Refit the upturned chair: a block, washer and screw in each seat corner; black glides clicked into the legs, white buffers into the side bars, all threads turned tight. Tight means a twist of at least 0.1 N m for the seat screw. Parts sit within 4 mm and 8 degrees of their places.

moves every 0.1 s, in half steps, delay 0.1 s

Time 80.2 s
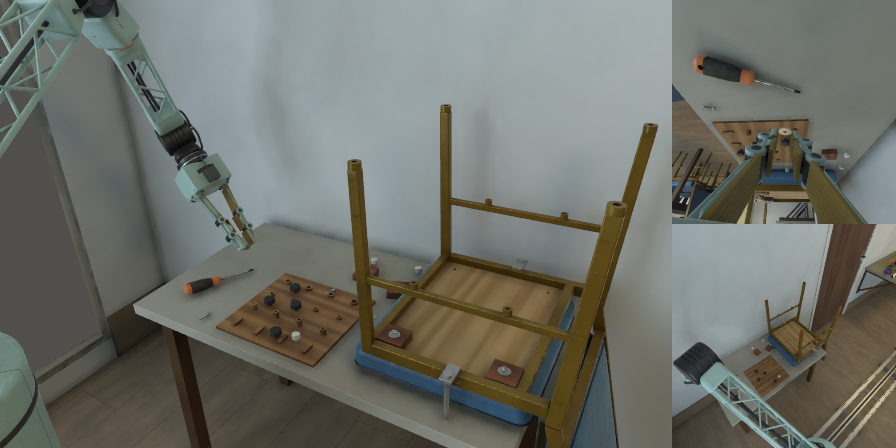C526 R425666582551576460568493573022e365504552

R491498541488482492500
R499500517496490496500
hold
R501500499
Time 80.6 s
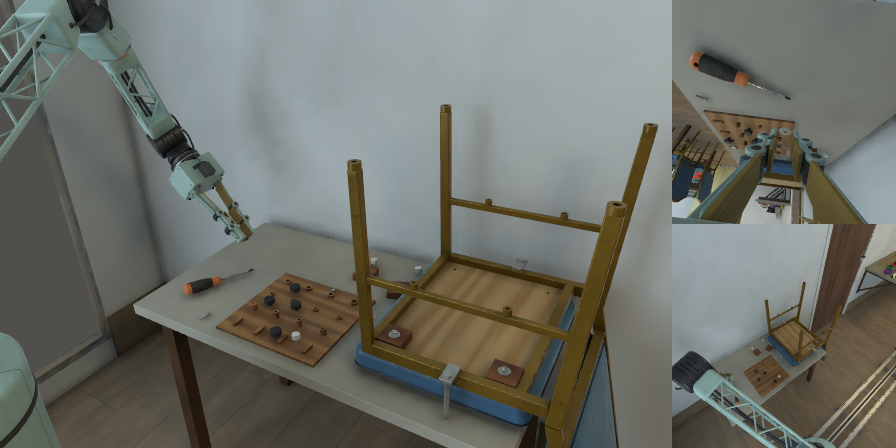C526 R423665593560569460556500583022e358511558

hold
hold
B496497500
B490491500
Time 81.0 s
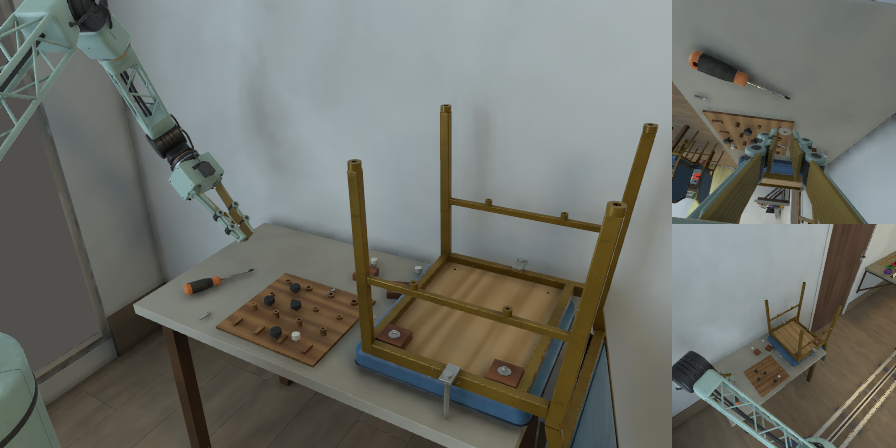C526 R423665593560569461555499583022e358511558

B484484500
R501502499 B477478500
B471473500
B465467500
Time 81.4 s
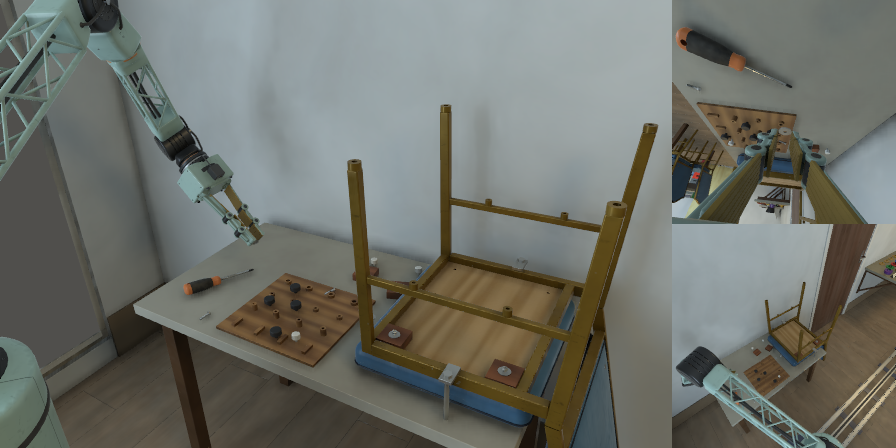C526 R432665587560569460555499583022e366511553

B460463500
B456460501
B454457501
B452454500
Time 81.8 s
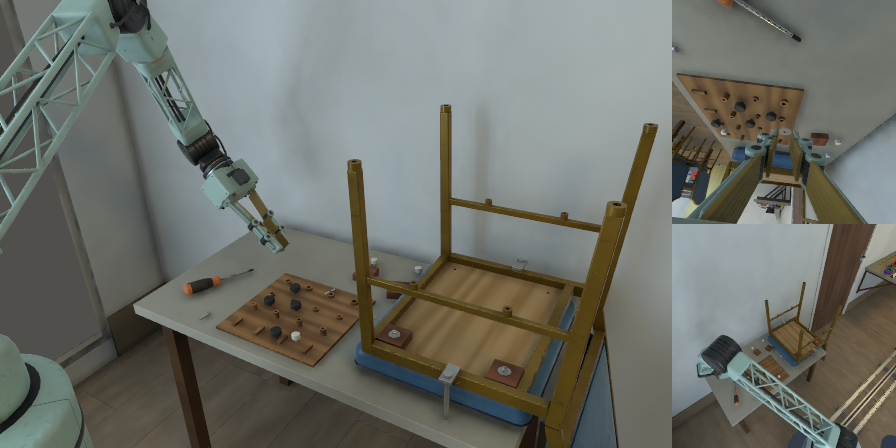C526 R449665575560569461555499583022e385511540

B450453500
B450453500
B451454500
B452456500
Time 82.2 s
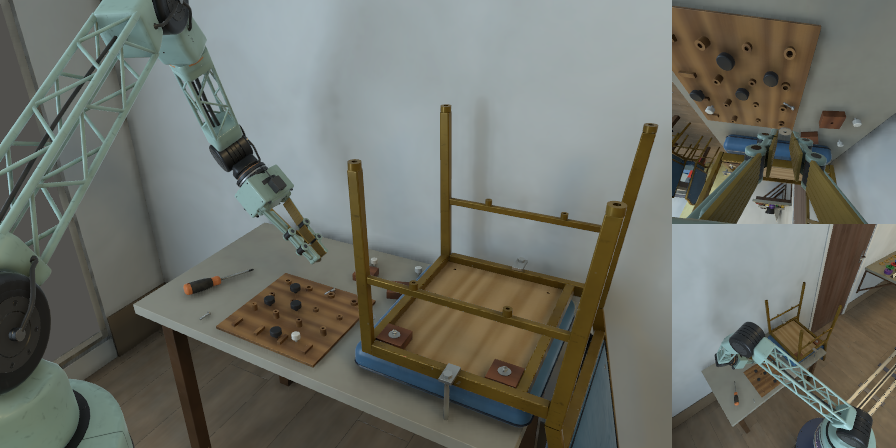C526 R477665557560570461555499583022e410511525

B454458501
B458460501
B462464500
B467469500
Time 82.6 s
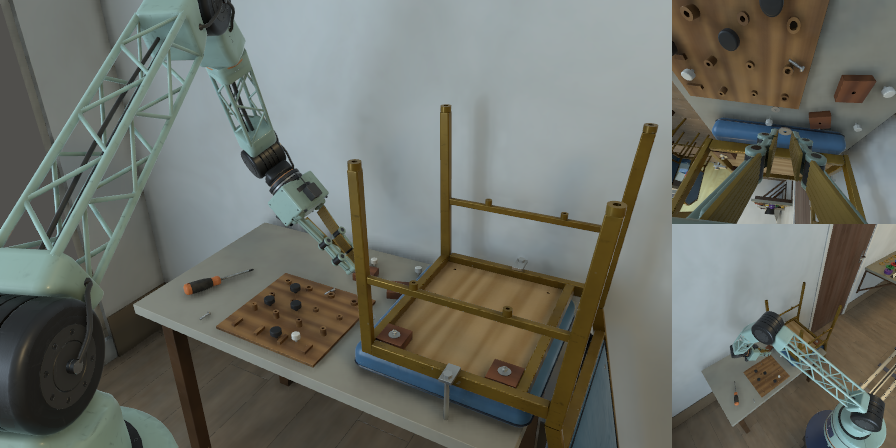C526 R497665544560570461555499583022e433511510

B473474500
B478480500
B484487500
B492493500
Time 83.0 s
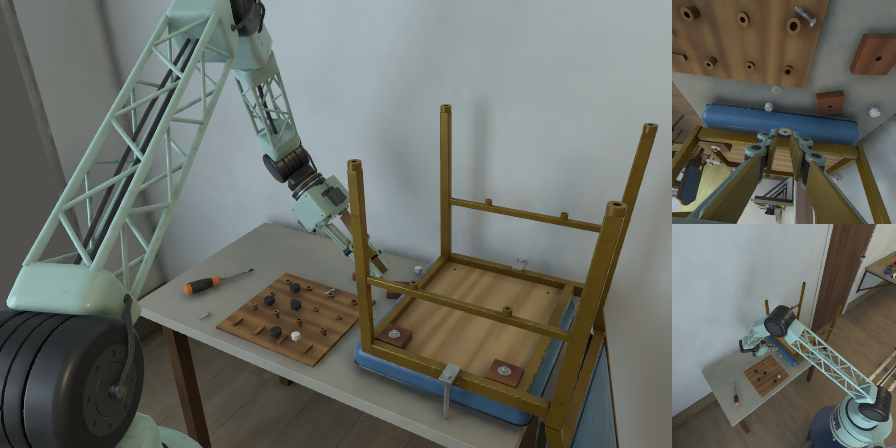C526 R512665534560570461555499583022e447511500

hold
hold
hold
hold
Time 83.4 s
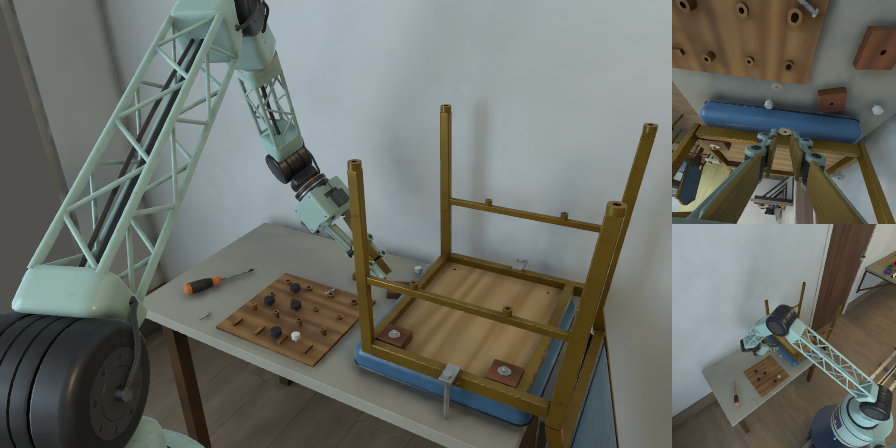C526 R513665534560570461555499583022e449511499

hold
hold
R508508512
R520518525
R534532542
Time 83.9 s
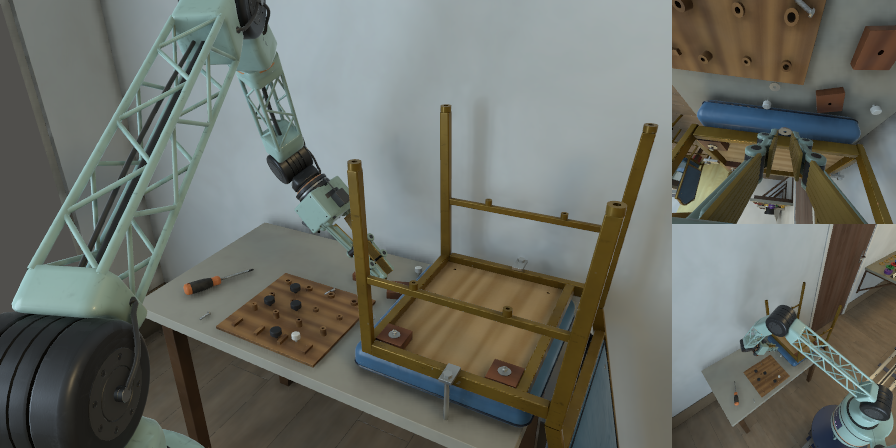C526 R515667535560570461555499583022e450512499

R543540556
R550546563
R549544559
R538534547
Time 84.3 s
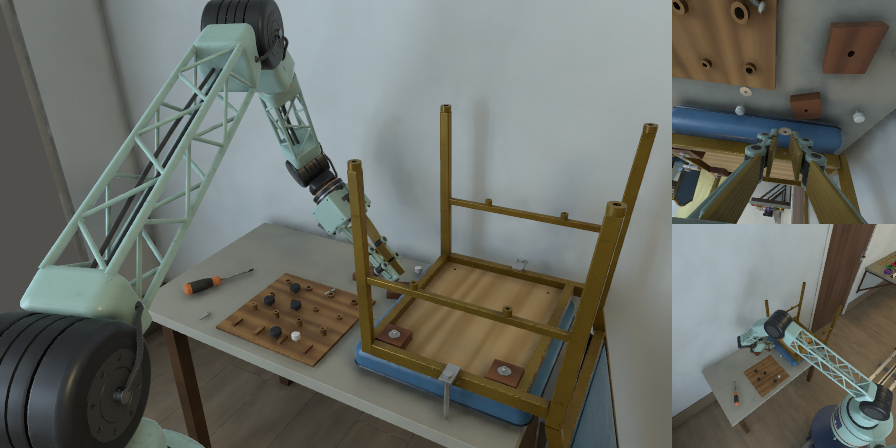C526 R524675547559570459556501583022e455526505

R523522531
R511508515
R504502504
hold
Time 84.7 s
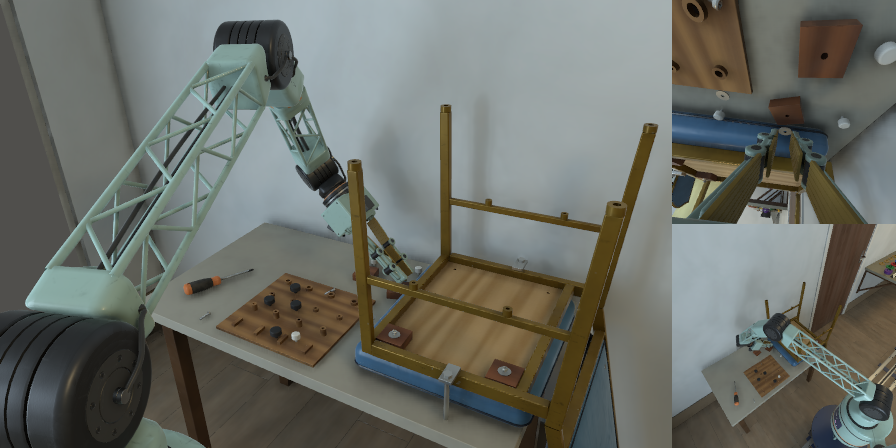C526 R528679553560569459556500583022e459535508

hold
R493504504
R488510508
R488516508
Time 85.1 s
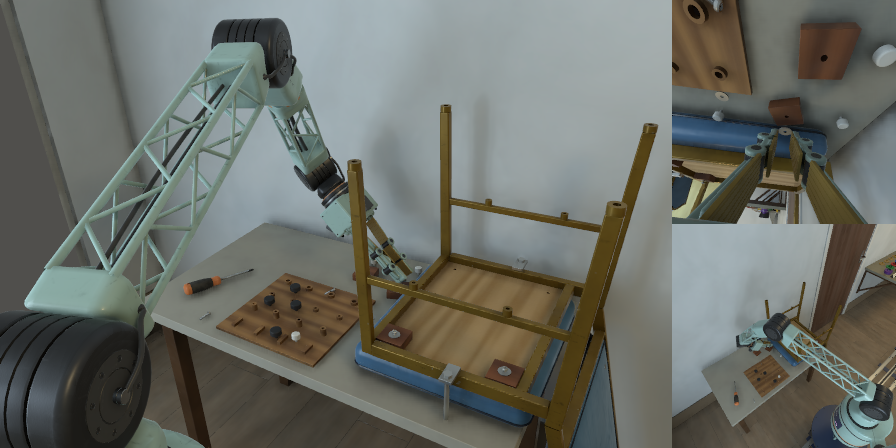C526 R528680553560570461555499583022e458534508

R493520504
R497520503
R499518501
R499512501
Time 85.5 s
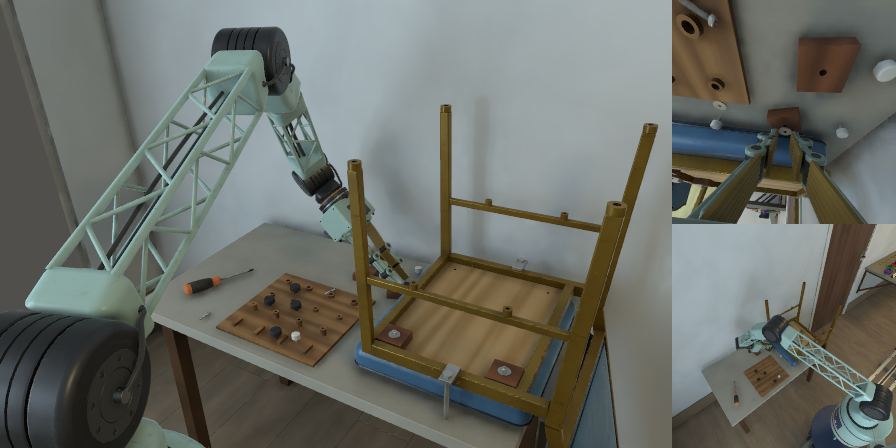C526 R526684554560569461555499583022e457538509

R500506500
R500502500
R500502500501500501500
R500500500
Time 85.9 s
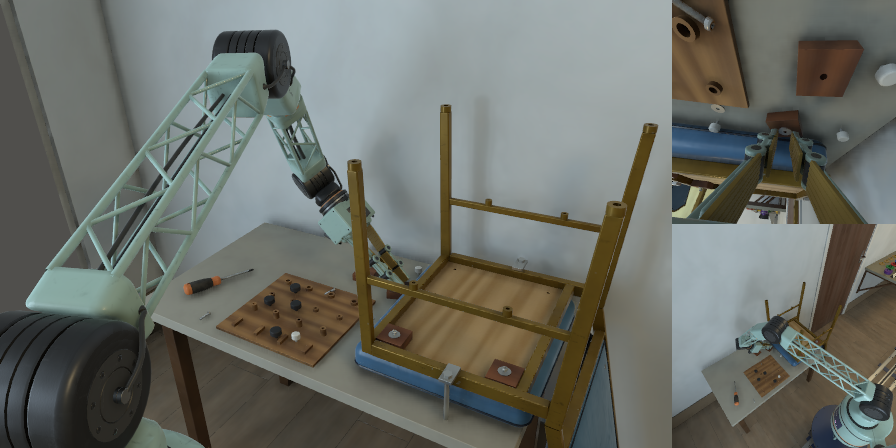C526 R526685554560570461555499583022e457539510

hold
R500500500500500500505
hold
hold
hold
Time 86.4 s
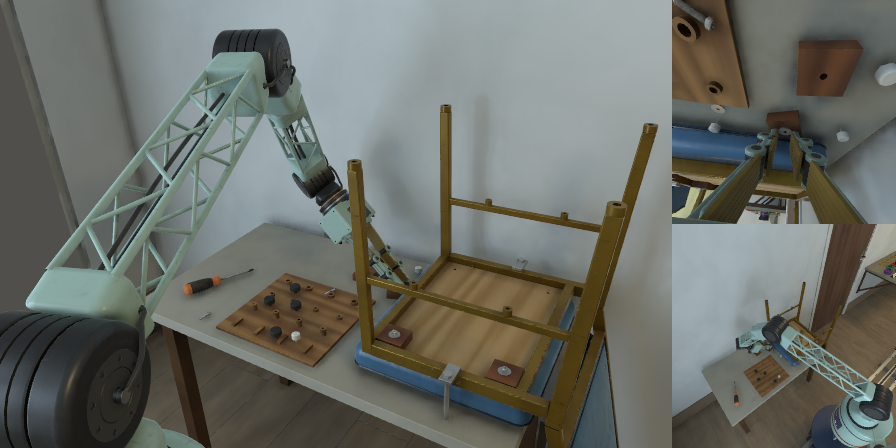C526 R526685554560570461555499583024e457539509

hold
hold
R500484500
R496468501500498503492
R483466502497488514500
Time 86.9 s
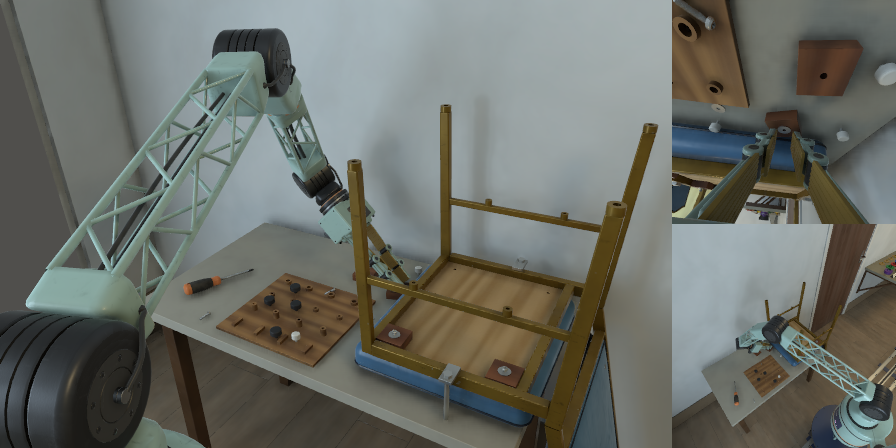C526 R526684554560570461555499583027e457538509

R466478504493478528500
R450490505494468541500
R439500507495460548500
R436504507495456551500
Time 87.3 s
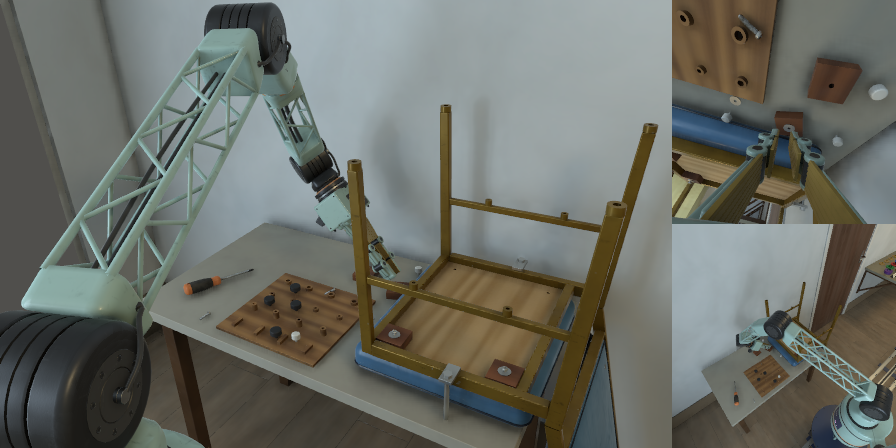C526 R519679555552579467540511591019e456526504

R437504509498454551500
R442504508502454547500
R443504506505456544500
R446506506507458540500
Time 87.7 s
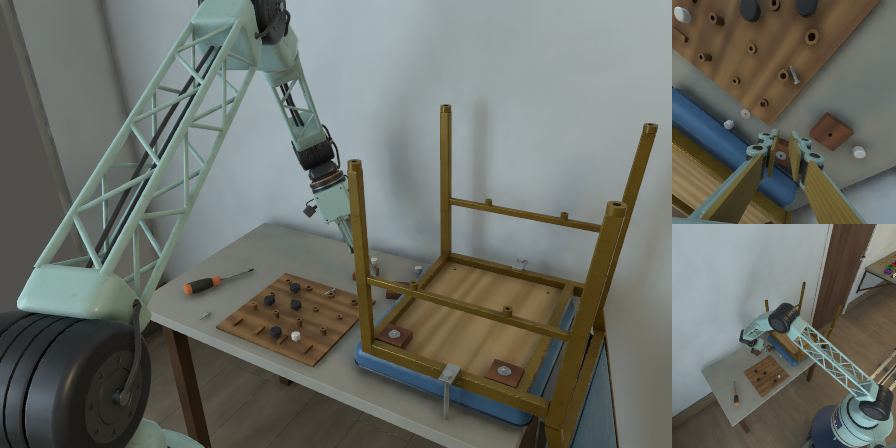C526 R506680557533592480500521598020e458513498

R449504506508460539500
R452504507510460534500
R456502505512462530500
R463502504510468526500
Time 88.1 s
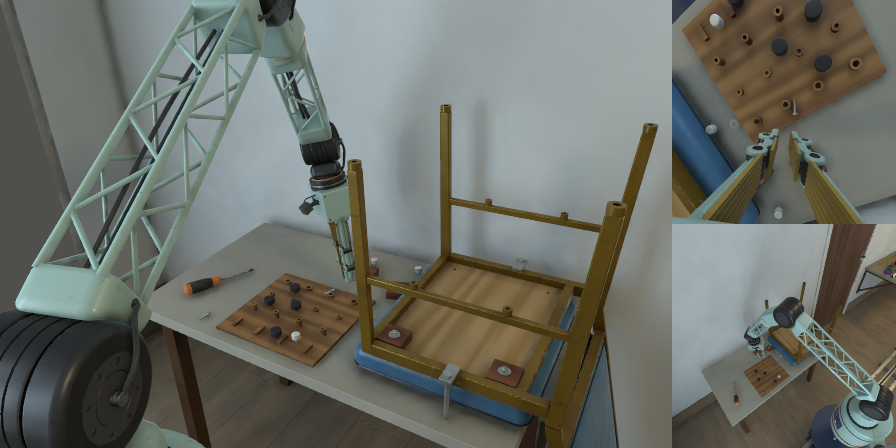C526 R494681558513599492465512593020e462506493

R472502505511476520500
R484504501507488513500
hold
hold
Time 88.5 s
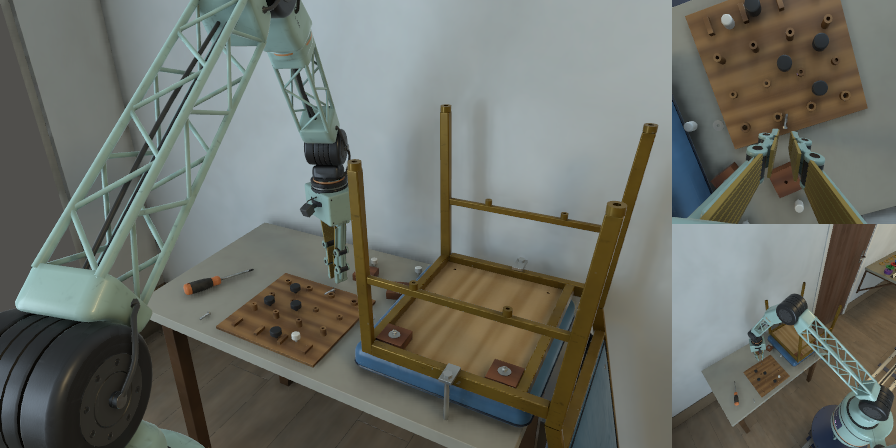C526 R488681559502600500448501585020e464503490

hold
R499514499499498501500
R499526499499496501500
R499534499
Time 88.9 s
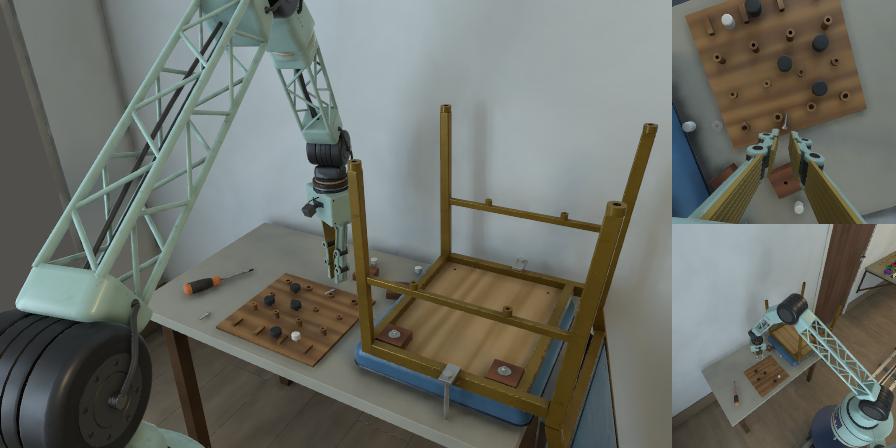C526 R488682559500600500447500585020e465504490

R499530499
R500522500
R500512500
R500506500
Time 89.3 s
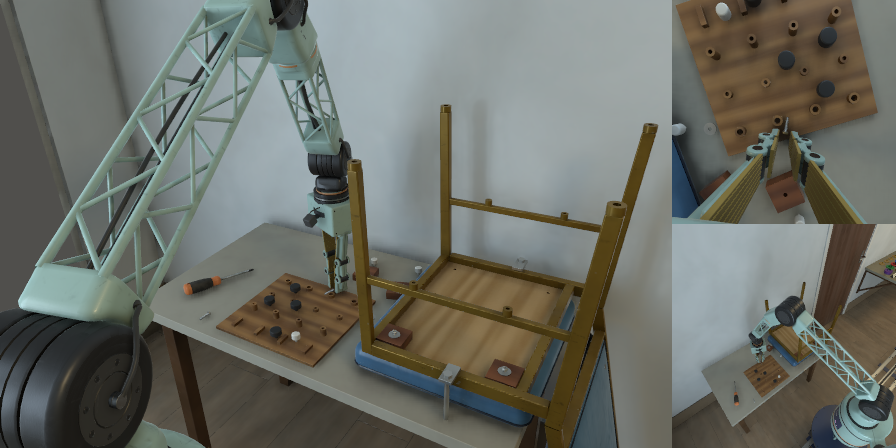C526 R488688558500600499446500584019e466508493

hold
hold
hold
R500500500500500500488
hold
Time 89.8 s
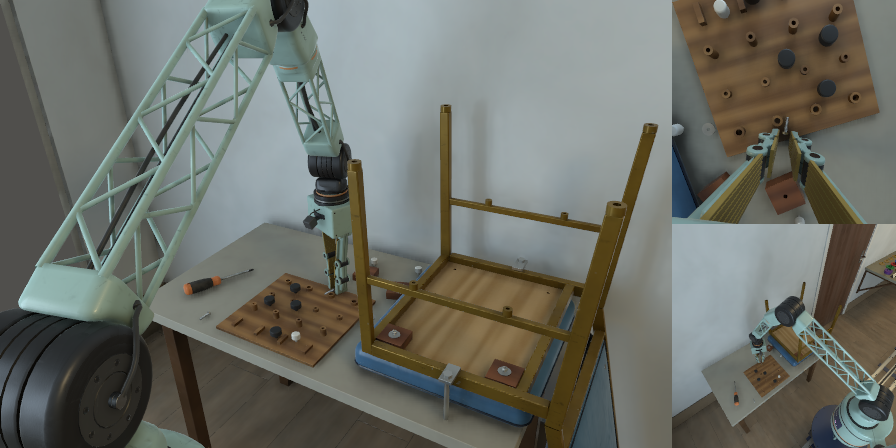C526 R488689558500600500446500584019e466509493

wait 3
R500500500500500500497
hold
hold
R500490500
